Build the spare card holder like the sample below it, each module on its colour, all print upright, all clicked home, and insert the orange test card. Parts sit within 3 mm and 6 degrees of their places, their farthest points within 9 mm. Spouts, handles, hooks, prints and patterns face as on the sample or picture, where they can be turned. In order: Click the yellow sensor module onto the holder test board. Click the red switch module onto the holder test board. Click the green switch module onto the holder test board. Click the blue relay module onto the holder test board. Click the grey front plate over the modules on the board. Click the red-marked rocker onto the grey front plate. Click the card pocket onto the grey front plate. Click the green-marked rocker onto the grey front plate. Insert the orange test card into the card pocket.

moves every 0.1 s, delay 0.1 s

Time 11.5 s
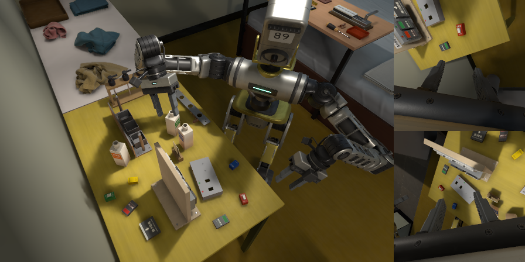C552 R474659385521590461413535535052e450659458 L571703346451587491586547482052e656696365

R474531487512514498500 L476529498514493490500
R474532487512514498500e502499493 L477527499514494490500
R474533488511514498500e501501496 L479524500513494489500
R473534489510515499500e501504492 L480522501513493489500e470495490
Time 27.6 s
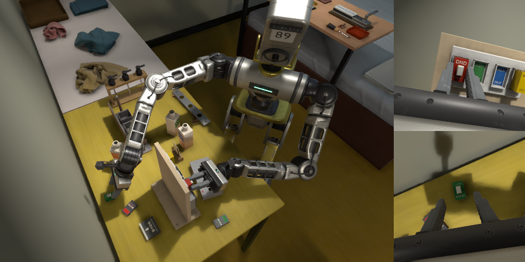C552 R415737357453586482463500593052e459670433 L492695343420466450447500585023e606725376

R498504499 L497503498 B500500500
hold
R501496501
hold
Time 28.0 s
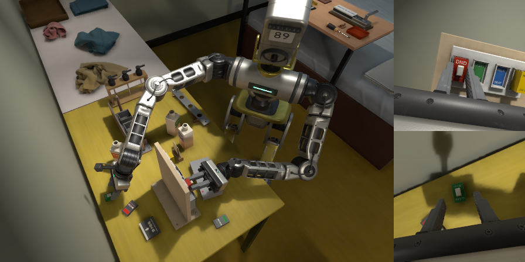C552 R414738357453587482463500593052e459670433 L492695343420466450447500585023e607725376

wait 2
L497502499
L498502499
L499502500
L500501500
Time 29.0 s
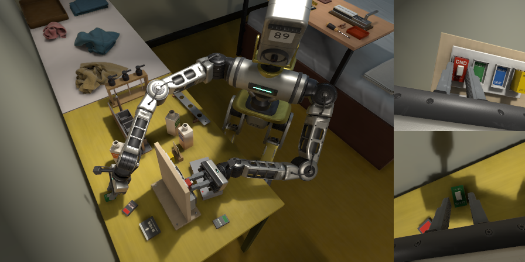C552 R410745355454587482463499593033e461676429 L492695343420466450447500585023e607725376

hold
hold
R500500500499500500467
hold
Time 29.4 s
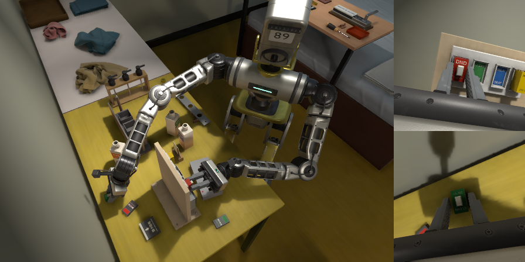C552 R410746355454587482463500593023e462677429 L492695343420466450447500585023e607725376

R500500501500500500500
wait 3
L499501500
L498501499500500499510
L497501498500500499505
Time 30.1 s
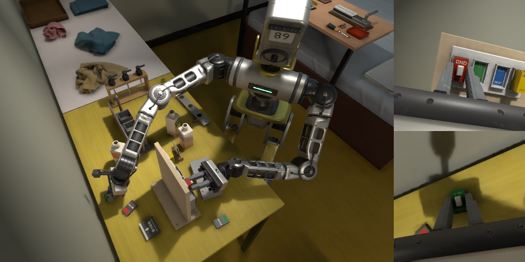C552 R410746355454587482463500593023e462677429 L492695343420466450447500585023e607725376

hold
L499500500500500500500
L500500500
hold
hold
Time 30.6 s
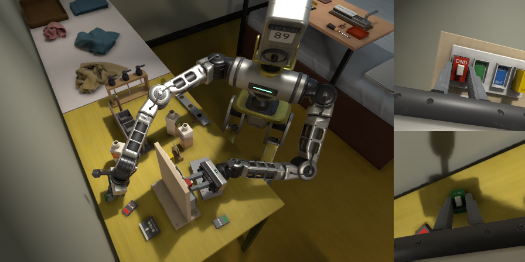C552 R410746355454587482463500593023e462677429 L491696343420466450447500585028e606725376

R500487500 L511500507
R500473500501498501500 L521500513501500499524
R502464502504493502500 L525501515504502495500e529497491
R504464504506488503500 L523503513507504491500e530486483
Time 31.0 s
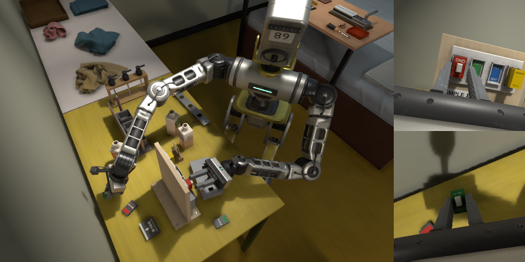C552 R410739355453586482461498592023e461674430 L497696347419468450447500585045e611726376

R504466505508485505500 L517505510509505488500e526476478
R505468505509484505500 L512507508511505486500
R507471504509484505500 L510510507511504484500
R507472505509484505500 L510511507511504484500
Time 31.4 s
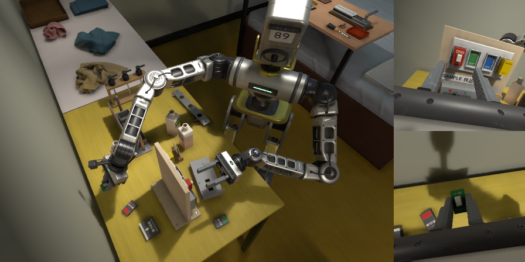C552 R412722357451585481440483578023e458663436 L505699351412495453453497588052e624714365

R508472505509484506500 L511512507510504484500
R510472504509484506500 L512514508510504483500
R511472504509484505500 L512515510510503483500
R512471505509484505500 L513516512510502483500
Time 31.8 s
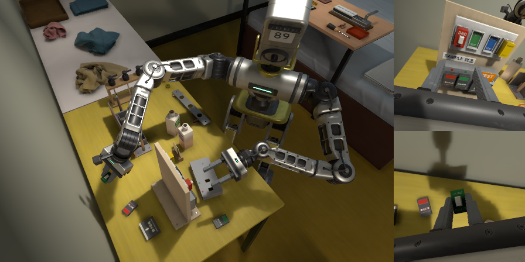C552 R417710359449584480425468558023e457656441 L510705355412523459457495590052e628701359

R513471505509485506500 L515517514510502483500
R515471505509485506500 L516518516510501483500
R517472504509484506500e504482507 L518518518509500483500e499479495
R517473504509484506500 L519519522509500483500
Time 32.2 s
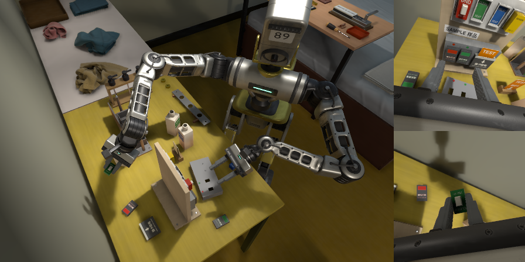C552 R423697361446581479418454533023e457648445 L517712362421550466457493590052e629691356

R519473504510485506500 L521518524508499483500
R520474503510485506500 L522518527508498482500
R521475503510485506500 L524517529508496482500
R522476504509485506500 L526516532508495483500
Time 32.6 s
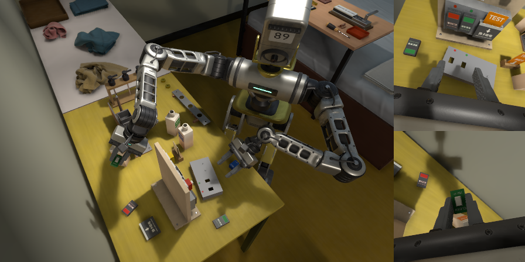C552 R432686363443579478418443506023e459642447 L527720373438573471452494588052e624687355

R523478503509485506500 L527514533508494484500e482493499
R524479503510485507500 L526513533508494484500e478492500
R525481502510485507500 L524512532507493485500
R525483502510485507500 L522512530507492486500
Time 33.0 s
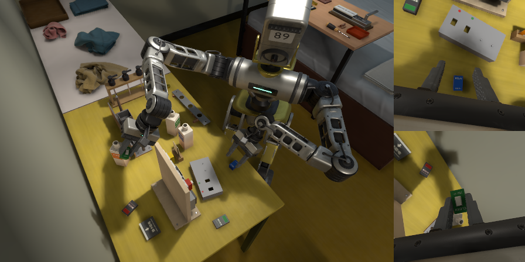C552 R442677364441577476426436479023e462637449 L539726387460588475443497582052e616685355

R525485502510485507500 L518514525506492488500
R524487501509486506500 L514515519505493491500
R515492501506492504500 L507510510503496495500
R505498500 L502504504
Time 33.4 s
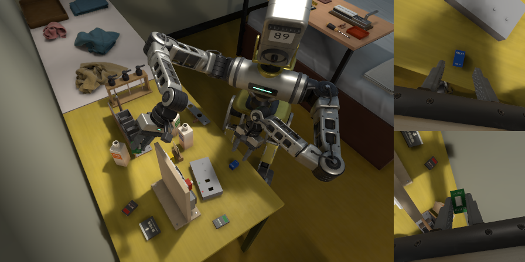C552 R452671365439575474437434458023e465633448 L545731396474594478435500576052e609688356

hold
hold
R512496500504494503500 L498508498
R523493501508488507500 L496514497500499500500
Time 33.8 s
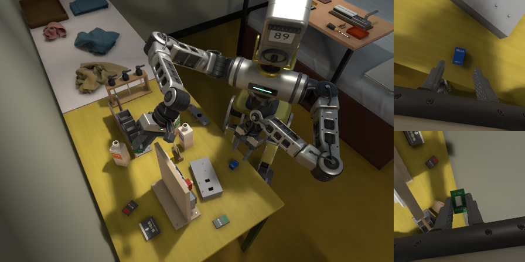C552 R453671365438574474440434454023e465632448 L544733396474594478435500576052e609689356

R528493501510485508500 L498511497
R527495500510486508500e511489496
R527498500510486508500e512489495
R527500499510486508500
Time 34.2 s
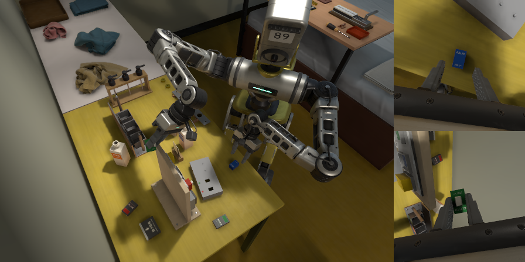C552 R465669365435570471461436434023e470628446 L544735395475594478434500576052e609690357

R526503499510486508500
R525505498510486508500
R524507498510486509500
R524509498511487509500
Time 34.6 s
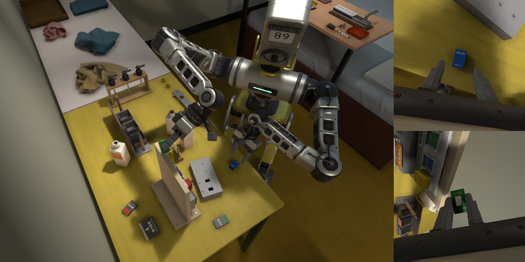C552 R475670364433567468481443420023e473626443 L544735395475594478434500576052e609690357

R523511498511487509500
R521513497510487509500
R519515497510487509500
R518516496510487510500
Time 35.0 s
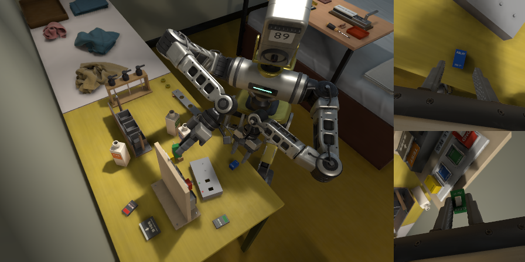C552 R486676363430562464508458410023e479625437 L544735395475594478434500576052e609690357

R517517496510487510500
R515518496510488510500
R512519495510488510500
R510519495510488510500
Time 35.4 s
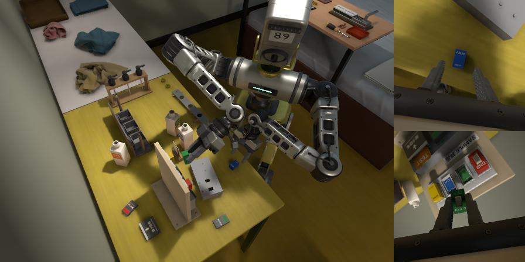C552 R492684361428557460531475408023e484626431 L544735395475594478434500576052e609690357

R508520495510488511500e513502488
R506520494509488511500
R503519492508490509500
R498518491507492507500
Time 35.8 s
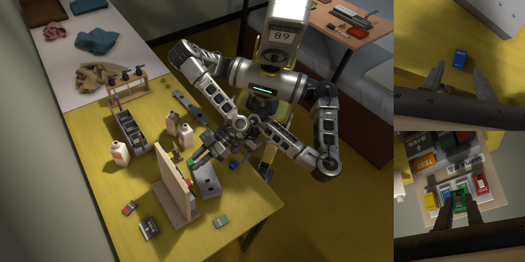C552 R495693358427552455549494413023e489628425 L544735395475594478434500576052e609690357

R492512490504495505500
R488505491
R491502494
R496500498500500500500
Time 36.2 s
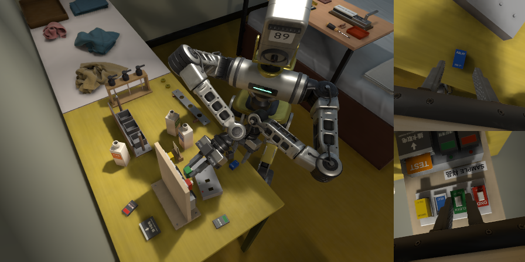C552 R491696355427550454553499415023e488630424 L544735395475594478434500576052e609690357

hold
hold
R497500498
R494500496
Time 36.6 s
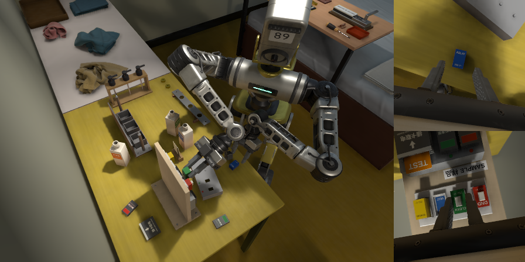C552 R491696354427550454553500415023e488630424 L544735395474594478434500576052e609690357

R493501495
R494501496
R495500497
R495500497
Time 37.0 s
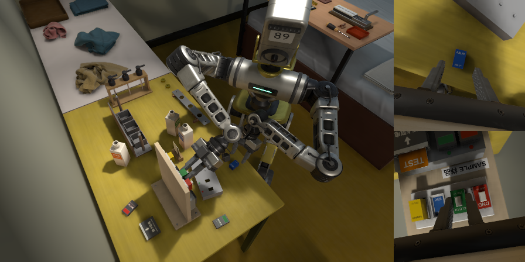C552 R488696353427550454553499415023e487631424 L544735395475594478434500576052e609690357

R493501495
R490502494e492508499 L499501500
R487503492e489511498 L497507498
R484505490e489511499 L495514495500501500500
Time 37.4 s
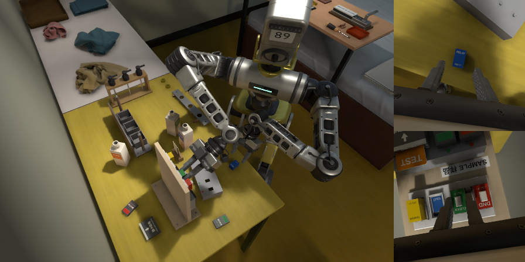C552 R487696352427550454553500415023e486632424 L544736395474594478434500576052e609690357

R483505489e492508500 L494519493
R484505490e494506500 L493520493
R489503493 L494518494500500499500
R495502497 L495514495500500499481
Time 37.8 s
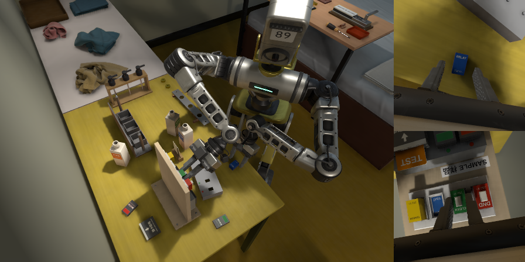C552 R487696352427550454553500415023e484634423 L542743393474594478435500576052e610693358

R498501499 L496508497500500500500
R501500500 L498504499
R501500501
R501500501500500500500
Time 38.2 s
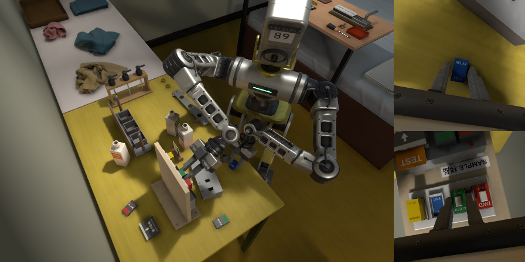C552 R487696352427550454553499415023e484634423 L541746392474594478435501576033e610695358

hold
L500499500500500500467
hold
hold
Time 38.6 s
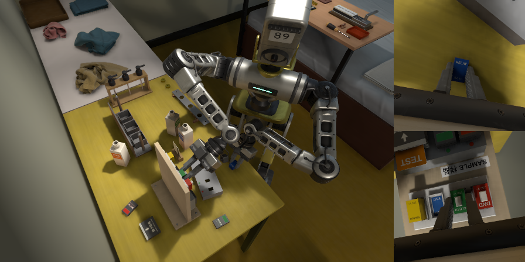C552 R487696352426550454553499415023e484634423 L541746392474594478435500576023e610695358

L500500500
hold
hold
R500500500
R498500499500500500510
R497500498500500500505
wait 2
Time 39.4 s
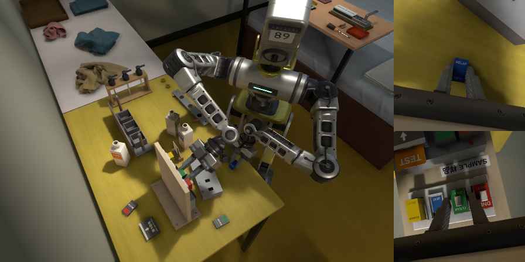C552 R486696352427550454553500415031e484634424 L541746392474594478435500576023e610695358

hold
hold
R510500506 L500488500
R520500514501500499500 L498476499499500501500
R526499524505498496500 L491472495496501505500
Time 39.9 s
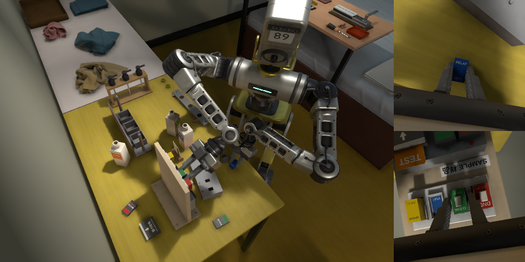C552 R489697353427551455553500415028e485633423 L540741391474594477435500576023e609693357

R520493528508496494540 L484473491493503510500
R503496523512493492540 L476478486492503513500
R494496521514491491540 L474482485491503515500e502493498
R489494522513489491540 L473483485490503516500e499494500
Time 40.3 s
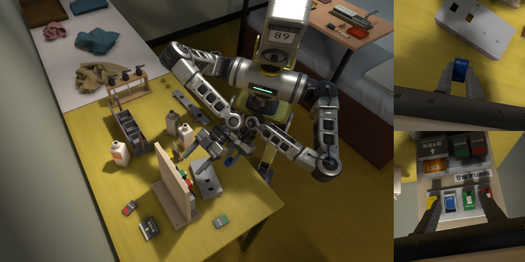C552 R493694364437565457561507421085e478630432 L531731387457584468438498579023e609689357

R486493522512488492525 L473483485489503515500
R484494523511487493500 L472483486490502515500
R484495523511486493500 L473483487490502516500
R485496523510486494500 L474483487490502516500
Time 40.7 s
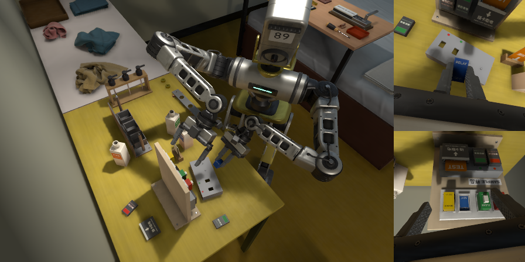C552 R486692374454579459576511436110e465632449 L519724380438566459442496581023e608689357

R487497523510485495500 L475483488490502515500
R489499523509484495500 L476482489490501515500e494502502
R490500523509484495500 L477481490490501515500
R493502523509484496500 L479480492489501515500
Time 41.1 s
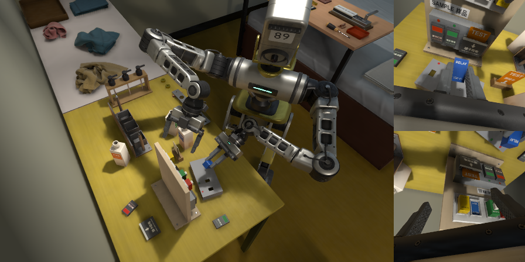C552 R481691384471587461590512458110e456639465 L508716376424544452445496583023e607690357

R496503521508484497500 L481481492489501515500
R498504520508483497500 L483481492489501515500
R500506520508483496500e494512519 L484481493490501516500
R502508519508483496500 L485482494490501516500
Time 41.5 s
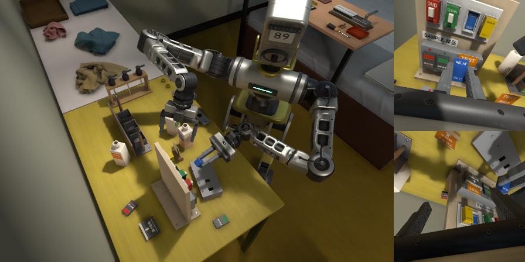C552 R480693394485593466598510483110e452645474 L500708372416517448447497584023e605694359

R504510517507483497500 L486482495489500515500e494508504
R506511515507483497500 L487484495489500515500e492506504
R507512514507483497500 L488484495489500515500
R507513512507483497500 L489486494490500514500
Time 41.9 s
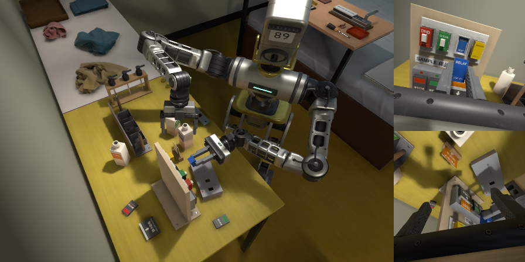C552 R483698400497596474599505510110e450650478 L495700370416489447447498585023e602698361

R508515511507484498500 L489488495490500513500
R508518508506487498500 L487490494491500512500
R508521505505490498500 L485492492493500509500
R505521502503494499500 L484495490496500505500
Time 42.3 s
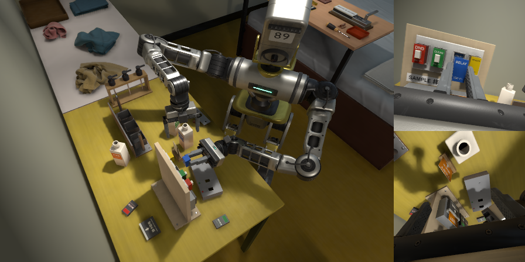C552 R486705404505598483595500530110e450653477 L489696367419468450447500585023e597701364

R503518499 L486498491499500502500e489497503
R501511499 L492499495
L497499498
hold
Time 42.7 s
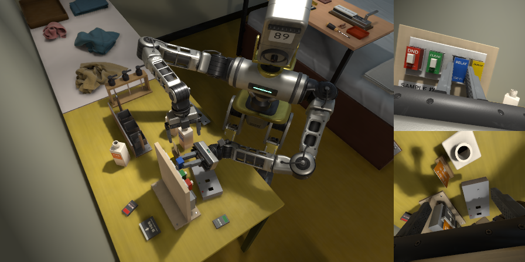C552 R487710404505599484595500532110e449654476 L485695365420466451448500585023e594701364

hold
L497501497499500501500
L494501495
L493501495499500501500
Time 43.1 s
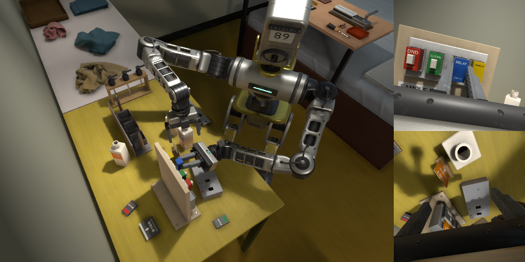C552 R487710404506599484595500532110e449654476 L484696363420465451447500585023e594701365

L494500496
L495500497
L495500497
L493499495
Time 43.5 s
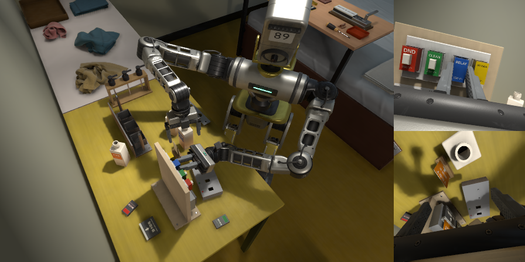C552 R487710404505599484595500532110e449654476 L481695362421464451447501585023e592701366

L490499494
L487499492
L484498490
L484498489
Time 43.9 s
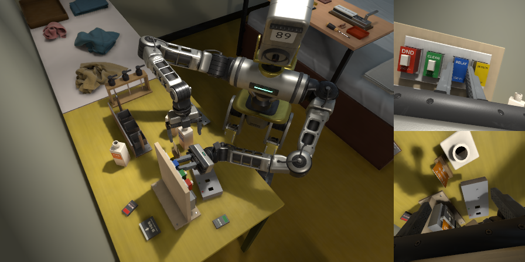C552 R488710404505599484595500532110e449654476 L481695362421464451447501585023e591701366

L485498489
L489499493e494494501
L495500496e498495499
L498501499
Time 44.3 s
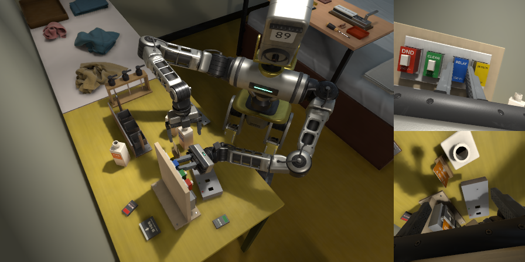C552 R487710404505598484595500532110e449654476 L481695362421464451447501585023e591700366

L501501501
hold
hold
hold
L499501499
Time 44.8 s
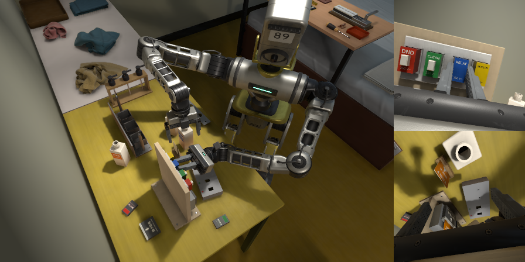C552 R487710404506599484595500532110e449654476 L481695362421464451447501585023e591700366

L497501498500500500510
L497501498500500500505
hold
hold
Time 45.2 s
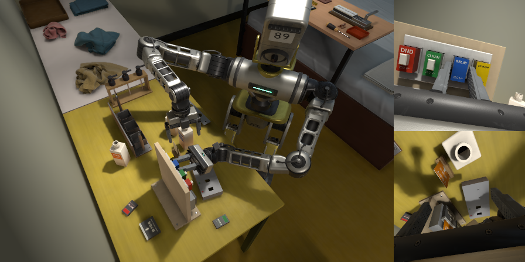C552 R487710404506599484595500532110e449654476 L480695361421464451447501585031e591701366

hold
hold
R507505493501501501500e502491488 L509499505
R514511486501502502500e505485474 L520499510
R520515479502503502500 L533500508501501501500
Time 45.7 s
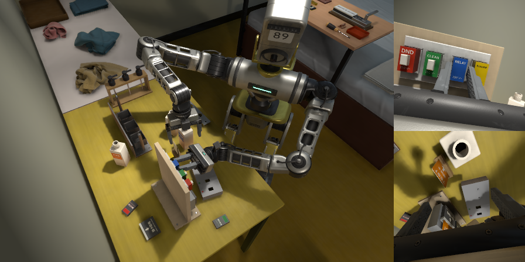C552 R490713401504599485595501530110e450651471 L484695363421464451447501585028e594701365

R522519475502503502500 L537500500503502502500e533501488
R524521471 L540499489504503502500e540496486
R526521469 L542498479504503503500e545493487
R525521469499499499500 L540499472504503503500e546492490
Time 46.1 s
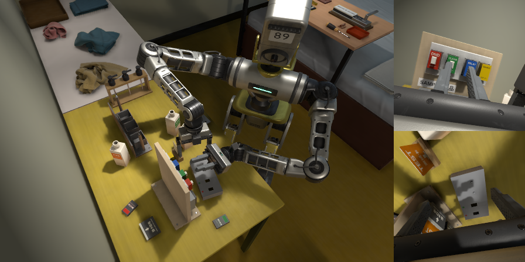C552 R500721389501599487596502528110e456647450 L501695359420465452450494587028e611700359

R522521471498497498500 L538500469504502502500e545493494
R517521478497497497500 L536500468503502502500e543492497
R511521485497497497500 L535500467e540489499
R505520492 L533501467499499500500e536490501
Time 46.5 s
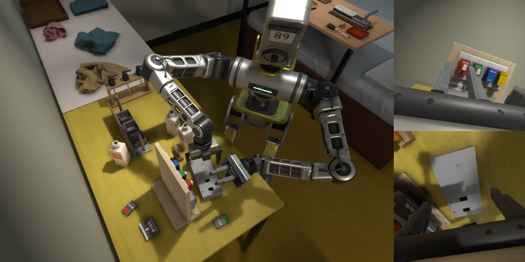C552 R508731379505599484595500532110e460651438 L517695345420465452453489588028e630696357

R502517496 L531501469497498498500e531489502
R501509498 L526500473495497497500
R500502499 L522499478495497497500
L517499483495497497500
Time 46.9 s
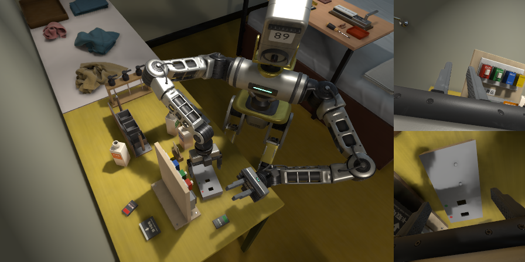C552 R508735378506598483595500532110e460653436 L529695334420465452450496586028e641692359

L513500487496497498500
L507500493
hold
hold
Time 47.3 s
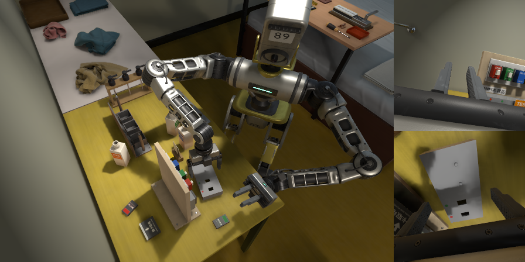C552 R508735378506598483595500532110e460653436 L533695330421464451447500585028e644691359

hold
R500507499
R501515498
R501520497
R501520497
